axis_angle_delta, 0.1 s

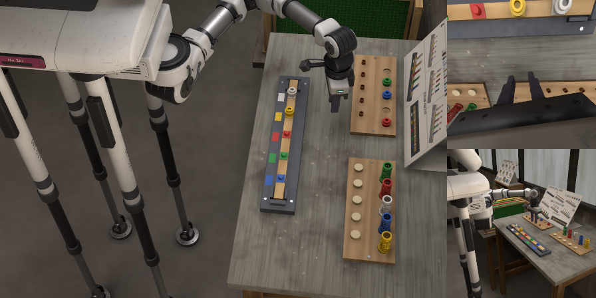R 667 85 968, -2 -1 -100, -21 98 -1, 28. Base. Camera 683 -1177 2352, -16 60 -78, 98 18 -7

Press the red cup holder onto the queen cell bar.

position: 5.6 0.3 -0.2; rotation: 0.06 -0.19 -0.98 3.6
base: 0.0 0.0 0.0
